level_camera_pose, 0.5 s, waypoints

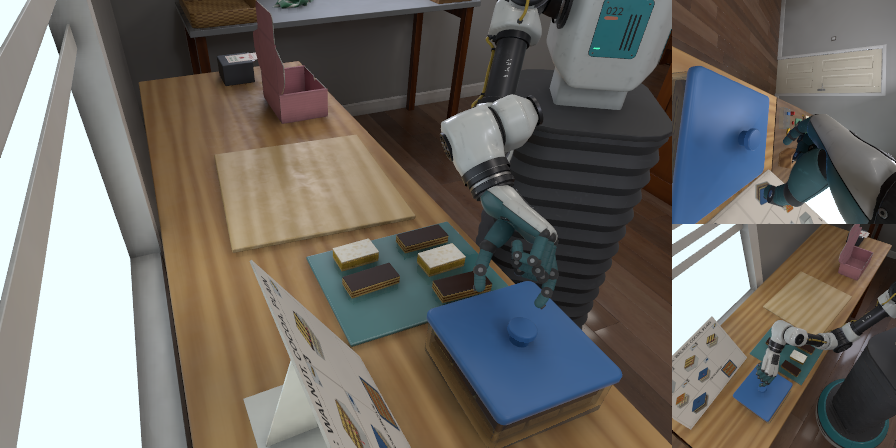R 235 468 468, -27 73 -63, 91 -1 -41, 44, tips 15 6 124, 15 85 125, 6 43 74, -10 41 66, -22 39 60. Base. Camera 647, 0 60 80, 100 1 0
R559617367473573437591499459044t500500500i500500500m500500500r500500500l500500500 B500500500

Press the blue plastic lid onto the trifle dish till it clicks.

R550608369473573438591499459036t500504500i500498500m501500500l501500500
